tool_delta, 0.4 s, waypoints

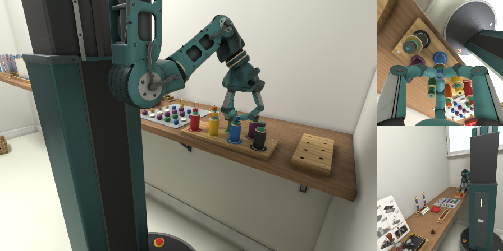R 144 197 566, 0 100 4, -96 -1 30, 15, tips 0 -17 136, 13 8 136, -13 7 136. Base. Camera 278, 1 36 93, 100 -3 0

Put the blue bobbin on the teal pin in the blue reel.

R500500504500500500486t500503498i494496496m505497496 B500500500
